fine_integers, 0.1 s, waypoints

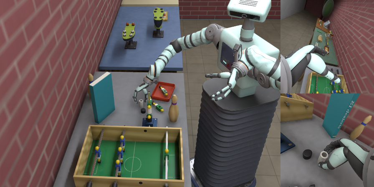R 523 -212 41, 9 40 -91, 97 -23 0, 38, tips 12 14 105, 20 64 106, 6 64 106. L 441 385 534, 91 -33 -27, -25 -93 29, 81, tips 13 10 103, 18 -89 104, 3 -89 105. Base. Camera 958 1154 1185, -24 -76 -60, -95 32 -3
52328,-21216,4143,-22242,-17621,-4736,3785,1247,1381,10465,2040,6413,10594,579,6440,10582,44136,38511,53379,22366,-506,16065,8060,1270,1027,10333,1783,-8897,10428,340,-8946,10526,0,0,0

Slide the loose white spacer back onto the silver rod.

52380,-20782,2999,-22180,-17717,-4716,1909,1247,2581,10465,2041,5781,10592,579,5340,10582,44107,38467,53402,22342,-475,16031,8060,1270,1027,10333,1784,-8897,10428,340,-8946,10526,1,3,6
